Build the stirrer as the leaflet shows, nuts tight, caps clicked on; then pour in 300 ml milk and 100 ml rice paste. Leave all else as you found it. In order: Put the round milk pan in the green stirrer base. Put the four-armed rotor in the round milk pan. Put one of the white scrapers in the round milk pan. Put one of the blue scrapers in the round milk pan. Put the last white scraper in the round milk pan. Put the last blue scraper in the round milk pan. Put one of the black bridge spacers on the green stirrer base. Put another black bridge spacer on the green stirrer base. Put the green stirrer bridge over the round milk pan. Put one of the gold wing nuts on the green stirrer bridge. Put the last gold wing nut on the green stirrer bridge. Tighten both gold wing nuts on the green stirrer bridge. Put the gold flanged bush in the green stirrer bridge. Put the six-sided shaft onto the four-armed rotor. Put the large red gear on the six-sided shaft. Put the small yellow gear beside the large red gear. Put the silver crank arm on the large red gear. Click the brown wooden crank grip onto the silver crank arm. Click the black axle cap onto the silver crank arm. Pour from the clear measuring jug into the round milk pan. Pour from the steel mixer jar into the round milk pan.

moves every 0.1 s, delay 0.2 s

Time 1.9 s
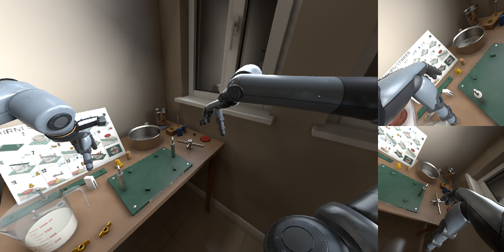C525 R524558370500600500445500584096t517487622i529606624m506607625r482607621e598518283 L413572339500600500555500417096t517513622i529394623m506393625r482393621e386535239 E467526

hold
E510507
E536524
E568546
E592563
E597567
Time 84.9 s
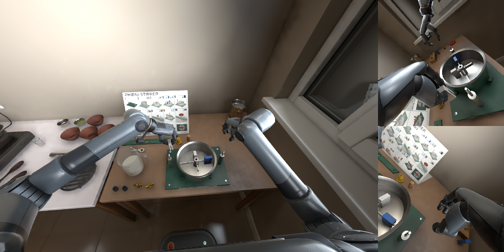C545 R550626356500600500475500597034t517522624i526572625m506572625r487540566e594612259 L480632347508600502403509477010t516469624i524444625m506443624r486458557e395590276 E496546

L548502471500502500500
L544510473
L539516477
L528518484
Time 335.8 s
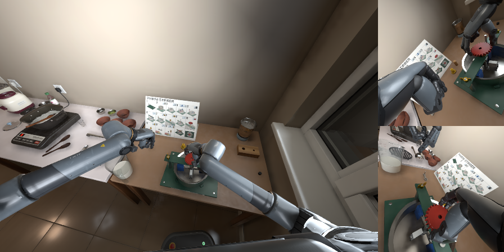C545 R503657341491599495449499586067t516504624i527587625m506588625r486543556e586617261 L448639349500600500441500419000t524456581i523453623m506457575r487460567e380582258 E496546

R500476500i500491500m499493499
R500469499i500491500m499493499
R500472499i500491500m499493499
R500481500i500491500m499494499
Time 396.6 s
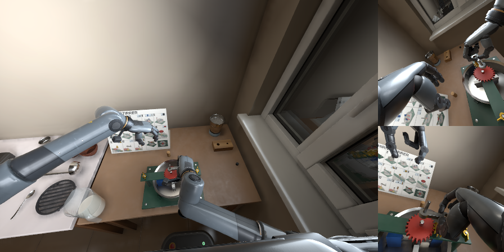C545 R486653325469592522514482597001t516533608i525556609m506545563r486543556e577623248 L448628348500600499413500451044t517484624i526423625m506423625r487459567e380577262 E496546

R497501499
R496500499
R497499500
R498499501
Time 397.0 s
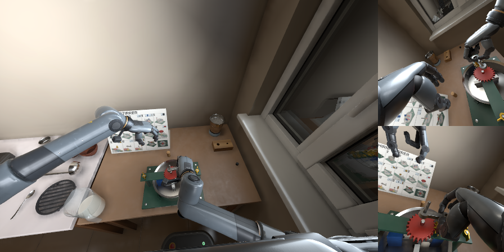C545 R485654325469592522514482597001t515533607i525556609m506545563r486543556e576623248 L448628348500600499413499451044t517484624i526423625m506423625r487459567e380577262 E496546

R498500500500500495500
R499501499501500490500
R499502499502500489500
R500501500501500492500
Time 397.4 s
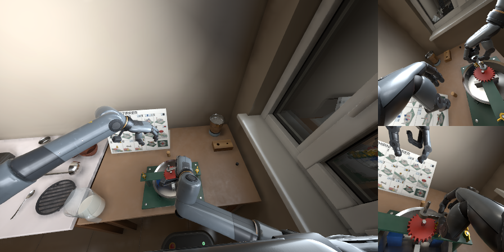C545 R485654325475594523513480597001t515533607i525556609m506545563r486543556e574624250 L448628348500600499413499451044t517484624i526423625m506423625r487459567e380577262 E496546

R501501500500500496500
R501502499t506515493
hold
R501500500
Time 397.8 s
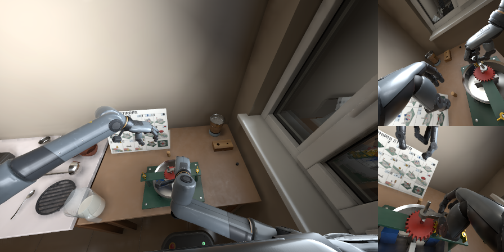C545 R485655325483596524511478597001t515533607i525556609m506545563r486543556e572624251 L448628348500600499413499451044t517484624i526423625m506423625r487459567e380577262 E496546

hold
R500500500
hold
hold
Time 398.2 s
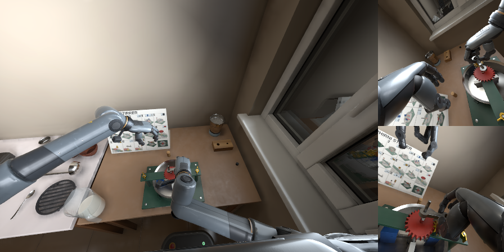C545 R485655325483596524511478597001t516533607i525556609m506545563r486543556e572624251 L448628348500600499413499451044t517484624i526423625m506423625r487459567e380577262 E496546

hold
R500501500
R500502500
R500503500t504511495i499488491
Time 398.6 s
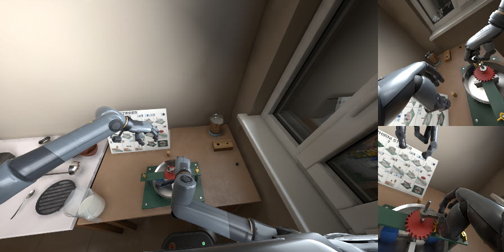C545 R485655325483596524511478597001t516533607i525556609m506545563r486543556e572624251 L448628348500600499413499451044t517484624i526423625m506423625r487459567e380577262 E496546

Rt501504499i499496498
Rt500499500i500501500
Rt500498501 L500500500
Rt500497500i500502499
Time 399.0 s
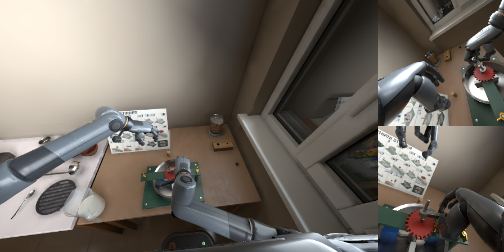C545 R485655325483596524511478597002t516533607i525557609m506545563r486543556e572624251 L448628348500600500413500451044t517484624i526423625m506423625r487459567e380577263 E496546

Rt500497500i500503500
Rt500495500i501508500m500499502r500499502
Rt500488500i501512500m500499505r500499505
Rt501487500i501514500m500500506r500498506
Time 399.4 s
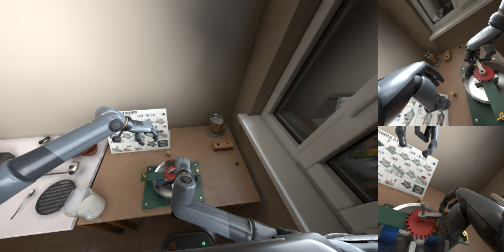C545 R485656325483596524511478597006t516529607i525559609m506545563r486543556e572624251 L448628348500600499413500451044t517484624i526423625m506423625r487459567e380577262 E496546

Rt501492500m500500506r500498506
Rt501498500m500500506r500499505
Ri500501500m500499505r500500504
Rt500501500
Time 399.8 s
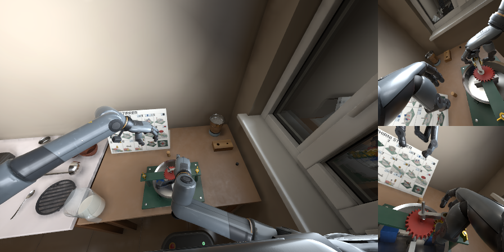C545 R485656325482596524511478597025t517517608i526574609m506544571r487540564e572624251 L448628348500600499413499451044t517484624i526423625m506423625r487459567e380577262 E496546

hold
Rm500500501
hold
hold
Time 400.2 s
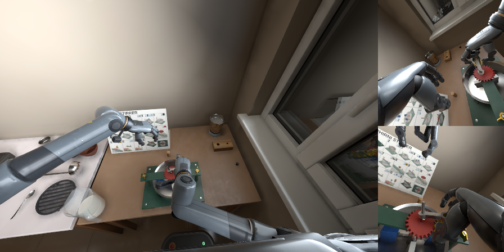C545 R485656325482596524511478597024t517518608i526574609m506543574r487540566e572624251 L448628348500600499413499451044t517484624i526423625m506423625r487459567e380577262 E496546

R500494500 L505501497499498499500t500494500i499506500m500506500
R501487500500499499500 L511503493497496498500t500488500i499511500m500511500
R505476501499497498500e504498508 L520505488494493496500t500488500i499512500m500512500
R510467504497495498500e507497512 L529507484493490494500t500489500i499513500m500512500
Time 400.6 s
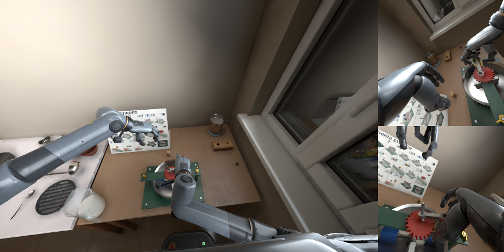C545 R485653325483596523511478597024t517519608i526574609m506544575r487540566e572624251 L450629347501600497414500448034t517479624i526428625m506429625r487459567e381578262 E496546

R521466509495492496500e514494514 L534509480492488493500t500490500i499506500m500506500
R531472513493489494500e522490515 L536510479491487492500t500495500i499506500m500506500
R538486517492486492500 L537512478491486491500t500496500i500504500
R541503518492485492500 L537513478492486491500t500498499i500503499m500502499
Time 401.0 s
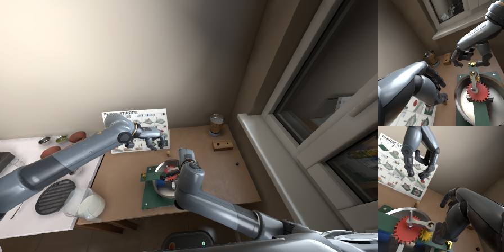C545 R494640328486598515498485599024t517518608i526574609m506544575r487540566e579621257 L464632339513598487425501434010t517466624i525439625m506439625r487459567e382583261 E496546

R537518516493486492500 L534515479492487491500t501492497i500506498m500505498r500500498
R531526513494488492500 L531518481493487490500t500499500i500501500m500501500r500501500
R520523509496491494500 L524521485495489492500i500499501r500500501
R511515506498495497500 L516522489496492494500r500500501
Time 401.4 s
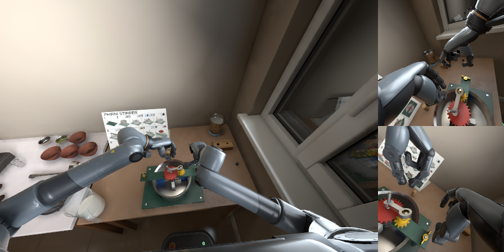C545 R508644334495600503479496598024t517518608i526574609m506544575r487540566e589616259 L478637330527594480438501422001t517462622i524444624m506444624r487459566e385591258 E496546

R505508503499498498500 L507517495i500499500
L502511498
R500501499500500500500 L500505500500500499500
hold
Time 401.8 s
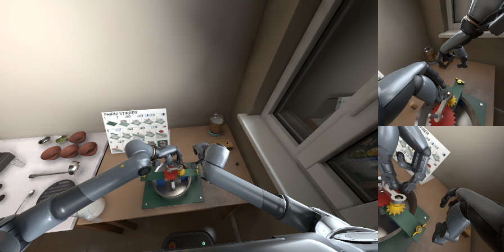C545 R513650337500600500472500596024t517518608i526574609m506544575r487540566e593613261 L485645327536591479446502416005t517464624i524443625m506443625r487460567e390599253 E496546

hold
hold
hold
L502504498501499501500
L505507496502499502500
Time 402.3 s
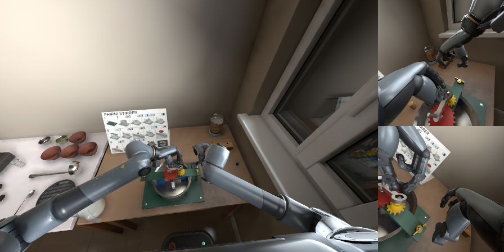C545 R513650336500600500472500596024t517518608i526574609m506544575r487540566e593613260 L485646327537591479446502416005t517464624i524442625m506443625r487460567e390600253 E496546

L505507496
R500499500 L504505497501500501500
L502504498502500503500
L502502499503500505500
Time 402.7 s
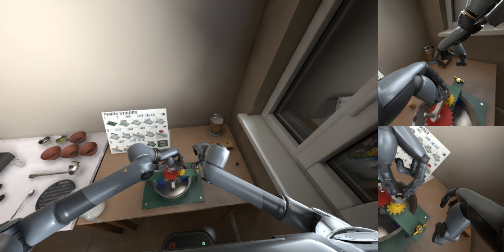C545 R513650336500600500472500596024t517518608i526574609m506544575r487540566e593613260 L486649325535592481447503415005t517464624i524442625m506443625r487460567e392602251 E496546

L503500498504499507500
L503500498505499508500
L503501497505498509500
L503501497505498509500
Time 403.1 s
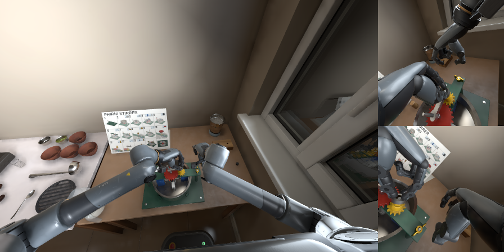C545 R513650336500600500472500596024t517518608i526574609m506544575r487540566e594613260 L487649325529594485447503415005t517464624i524443624m506443625r487460567e393604251 E496546

L504502497505498508500
L503502497505498508500
L503503497504498508500i500499500
L503503498504497508500
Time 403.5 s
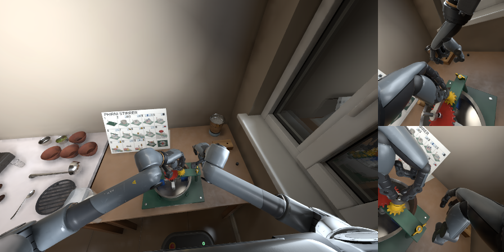C545 R513650336500600500472500596024t517518608i526574609m506544575r487540566e593613261 L488649324516599494450503414005t517464624i524443624m506443625r487460567e397607251 E496546

L503504498504497508500
L503504498504498508500
Li500499501m500499500
L500503499501500502500
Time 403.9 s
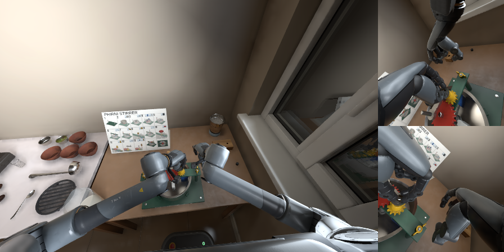C545 R513650336500600500472500596024t517518608i526574609m506544575r487540566e593613261 L489649324506600501452504412005t517464624i524443624m506443624r487460567e400610251 E496546

hold
hold
L500504500
hold
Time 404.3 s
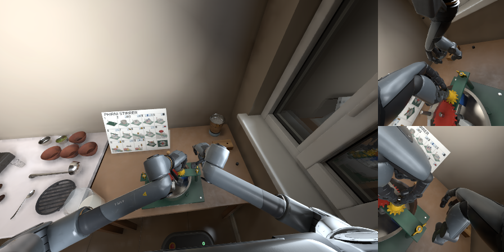C545 R513650336500600500472500596024t517518608i526574609m506544575r487540566e593613261 L489649324502600504453504412005t517464624i524443625m506442624r487460567e401611251 E496546

Li500498500
hold
L500504500499499500500i500497501
L500503499499495500500
L500503499499490500500
L500503500499488501500
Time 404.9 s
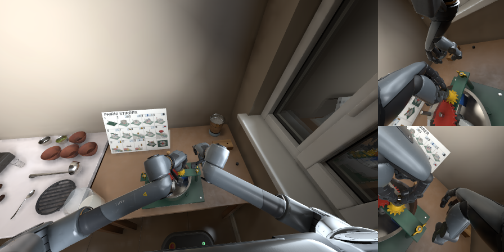C545 R513650336500600500472500596024t517518608i526574609m506544575r487540566e594613261 L489649324502600504454504411005t517464624i524443624m506442624r487460567e402611251 E496546

L500503500499488501500
L500503500500488500500
L500503500500488500500
L499504500499490501500i500497501
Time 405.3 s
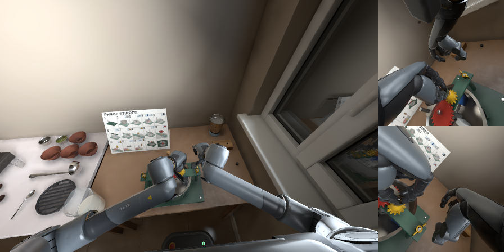C545 R513650336500600500472500596024t517518608i526574609m506544575r487540566e593613261 L489649324501600504468504405005t517464624i524443625m506442624r487460567e406614249 E496546

L499504500499493501500
L499504500499498501500
L499505500499503500500
L499505500500504500500
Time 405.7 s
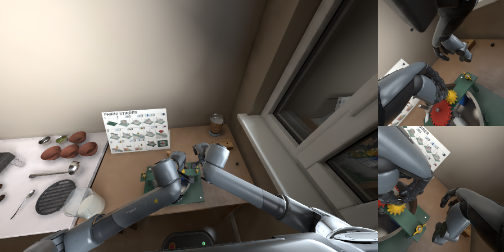C545 R513650336500600500472500596024t517518608i526574609m506544575r487540566e593613261 L489648324501600504482504402005t517464623i524443625m506442624r487460567e410617248 E496546

hold
hold
Li500497500
hold
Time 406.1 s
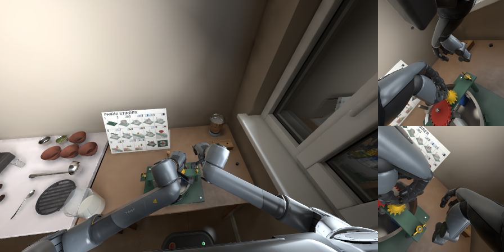C545 R513650336500600500472500596024t517518608i526574609m506544575r487540566e594613261 L489649324501600505478505402005t517464624i524443625m506442624r487460567e409617248 E496546

hold
L499504500i500497501
hold
L499503501
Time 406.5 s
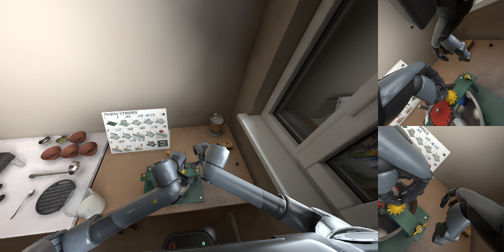C545 R513650336500600500472500596024t517518608i526574609m506544575r487540566e593613261 L489649324501600504478505402005t517464623i525442624m506442624r487460567e409617248 E496546

L499502501
L499500500m500501500
L499497500499500500500t500508500i501491501m500494500
L499495501498501498500t500515500i501485500m500488500
L498495502497502495500t500519500i502482499m500484500
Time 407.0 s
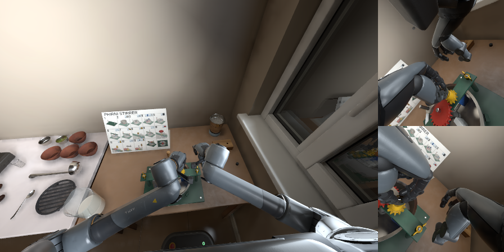C545 R513650336500600500472500596024t517518608i526574609m506544575r487540566e593613261 L489648323501600504478504402006t517464623i525440625m506442624r487460567e409617248 E496546

L496496503496503492500i501488499m500486500
L495498503494503491500i500495500
L495499504493504490500
L495500504494504489500
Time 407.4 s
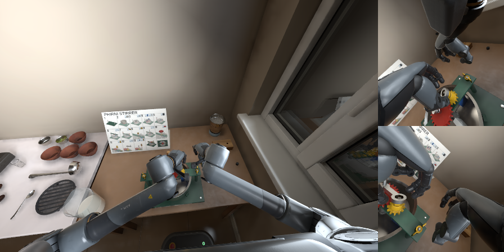C545 R513650336500600500472500596024t517518608i526574609m506544575r487540566e593613260 L488647324508600500476501403040t517481624i526423624m506427624r487460567e407616247 E496546

L495500503494503489500i500501500
L496499502495502492500
L497499502497502495500
L498500502499501497500t500499500
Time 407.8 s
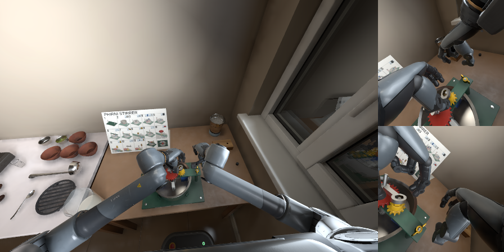C545 R513650336500600500472500596024t517518608i526574609m506544575r487540566e593613260 L487646325524596488470496405045t517484623i526423625m506423624r487460567e402613246 E496546

hold
hold
hold
hold
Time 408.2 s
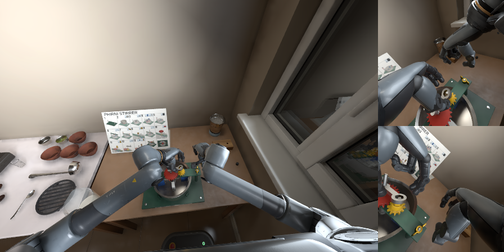C545 R513650336500600500472500596024t517518608i526574609m506544575r487540566e593613260 L486646326528595486469495405044t517483623i526423625m506423624r487460567e401612246 E496546

hold
hold
hold
L501500499
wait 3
L500502499498500498500
L500504499497500497500
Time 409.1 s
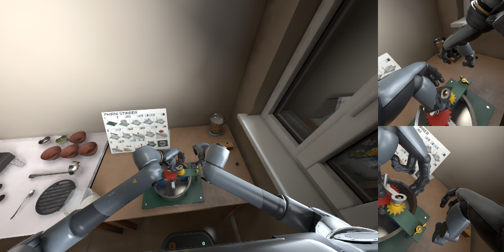C545 R513650336500600500472500596024t517518608i526574609m506544575r487540566e593613260 L486646325528595486469495405044t517483623i526423625m506423624r487460567e401612246 E496546

L501506499496500496500e497497501
L502508499495500495500
L502509499496500496500
L503508498498500497500
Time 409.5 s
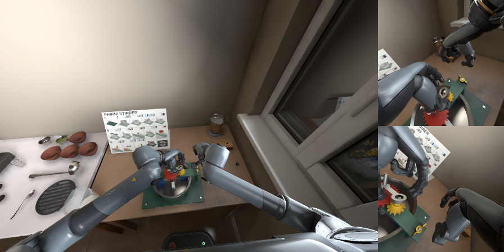C545 R513650336500600500472500596024t517518608i526574609m506544575r487540566e593613260 L487649325533592480468491406044t517483623i526423625m506423624r487460567e401612246 E496546

L502506498
L502503499
R500500500 L501501499
hold
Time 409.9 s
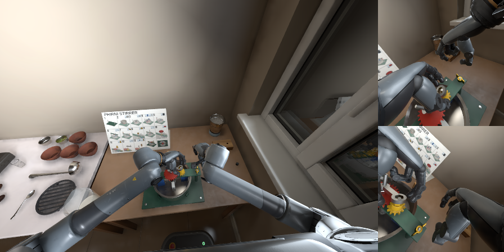C545 R513650336500600500472500596024t517518608i526574609m506544575r487540566e593613260 L488652324536591479468490406044t517483623i526423625m506423624r487460567e401612245 E496546

hold
Lt500497500i500503500m500503500
Lt500495500i500505500m500505500
Li500505500
Lt500496500i500505500m500505500
Lt500496500i500505500m500500501
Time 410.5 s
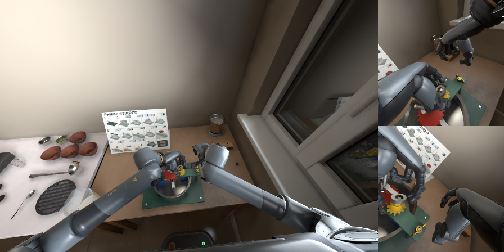C545 R513650336500600500472500596024t517518608i526574609m506544575r487540566e593613260 L488652324536591479468490406039t517481624i526426625m506425624r487460567e401612245 E496546

Lt500496500i500505500m500499500
Lt500496500i500505500m500499500
Lt500496500i500505500
Lt500496500i500500499
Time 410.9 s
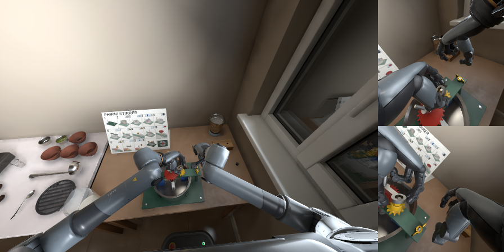C545 R513650336500600500472500596024t517518608i526574609m506544575r487540566e593613260 L488652324535591479468491406030t517476624i525432625m506427625r487460567e401612245 E496546

Lt500496500i500499500
Lt500499500
Lt500498499i500505499m500503499
Lt500495499i499507499m500504499r500500497
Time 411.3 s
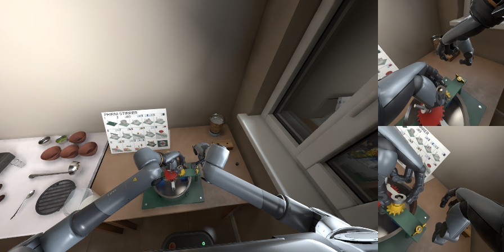C545 R513650336500600500472500596024t517518608i526574609m506544575r487540566e593613260 L488652324535591479468490406027t517472624i525432625m506427625r487460567e401612245 E496546

hold
Lt501493498m500504499r500500497
Lt501491498i500506499m500504499r500500497
Lt501491497i500506498r500500497
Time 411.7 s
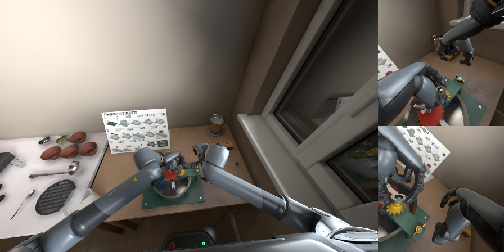C545 R513650336500600500472500596024t517518608i526574609m506544575r487540566e593613260 L488652324536591479468490406024t517472623i525434625m506428624r487460564e401612245 E496546

Lt501490498i499508498m500506499r500500497
Lt501489497m500506498r500500497
Lt501487497i499509498m500507498
L500498499t501486496m500507498r500499497
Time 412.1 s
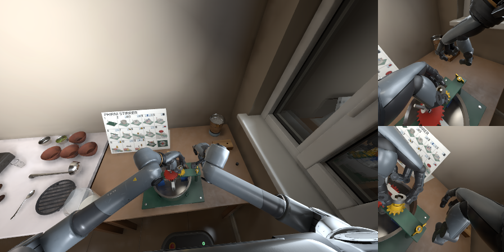C545 R513650336500600500472500596024t517518608i526574609m506544575r487540566e593613260 L488652324536591479468491406023t517471623i525434625m506429625r487460560e401612245 E496546

L501496498500499501500
L501497498502497504500i499509497
L501499498504494507500t500490497m500509497r500499499
L501500498504492508500
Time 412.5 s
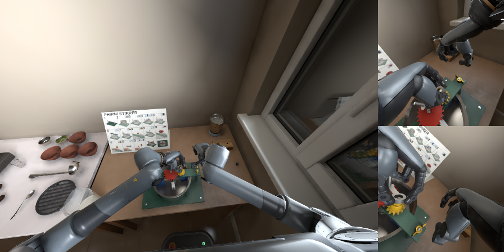C545 R513650336500600500472500596024t517518608i526574609m506544575r487540566e593613260 L489651323535592480469490405018t518467622i525437624m506428625r487459557e401612245 E496546

L501500498504492509500
L500501498504492509500
L500501498504492509500
L500501498504492509500
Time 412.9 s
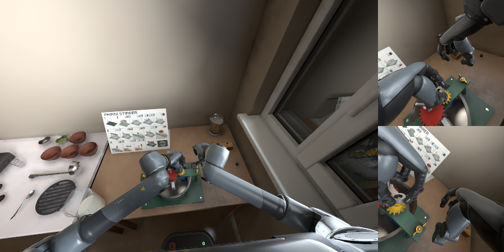C545 R513650336500600500472500596024t517518608i526574609m506544575r487540566e593613260 L489651323525596489481494402017t517467622i525438624m506429625r487458557e406615244 E496546

L501501499504492509500i500504499r500499500
L501502499504492509500
L500502499504493509500
L500502499504493509500
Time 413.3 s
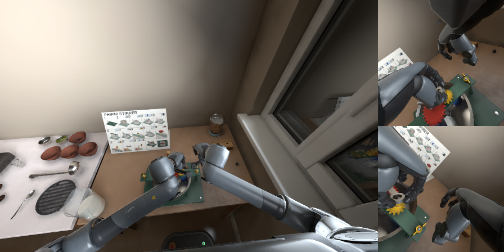C545 R513650336500600500472500596024t517518608i526574609m506544575r487540566e593613260 L490651323512599498495499400017t517468623i525439623m506429624r486457557e413619244 E496546

L501501499504493509500
L500501499503495506500
hold
hold
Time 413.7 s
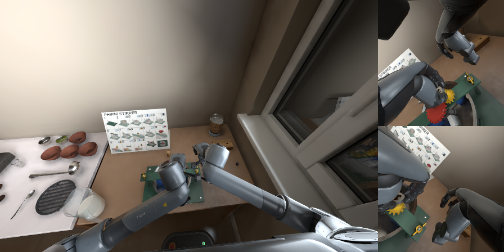C545 R513650336500600500472500596024t517518608i526574609m506544575r487540566e593613260 L490651323500600505504505400017t517468623i525439623m506429624r486457557e417621245 E496546

hold
hold
R499495505501496500500 Lt501495499i500501500m500504499
R498490512501491500500 Lt500499500i500501500m500501500
R498484519501486500500 Lt500501500i500499500m500499500
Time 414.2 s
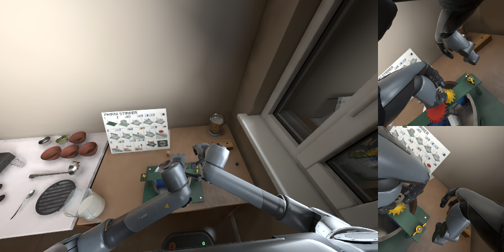C545 R513650337500600500470500595024t517518608i526574609m506544575r487540566e594612261 L490651323500600505504505400017t517468623i525439623m506429624r486457557e417621245 E496546

R498480525502482501500e511481526 Lt500502500i500498500m500498500
R498479527502481501500e511477528 Lt500502500i500498500m500498500
R498479527501481501500 Lt500503500i500498500m500497500
R498481526501481502500 L499499500t500509500i501491500m500495500r500502504
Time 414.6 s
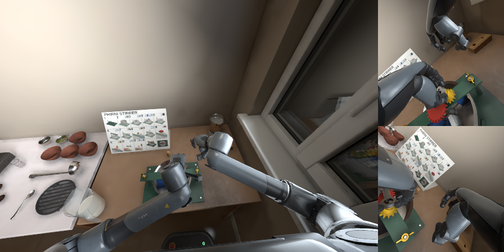C545 R513643346499600502450498587024t517518608i526574609m506544575r487540566e596607268 L490651323500600505504505400021t517470623i525437624m506427625r486457557e417621245 E496546

R498486523502481502500 L500496500i501489501m500497500r500502506
R499499512502481502500 L500491500t500507501i501490501m500500499r500502507
R500514499502481502500 L499488500499500499500i500497501m500503500r500501505
R502525491501480502500 L496490501496501498500r500501504
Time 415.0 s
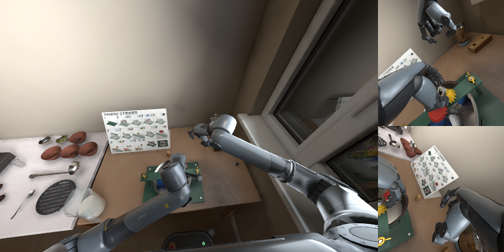C545 R512637356496600504425495566024t517518608i526574609m506544575r487540566e600597280 L490650323500600505504505400037t517479623i526426624m506424625r487459562e418621245 E496546

R502528488501481502500 L492494503494502497500
R501525490501485502500 L487499504491502495500
R500519494501490501500 L484503505489503494500r500500501
R500510498500494500500 L483504505489503494500
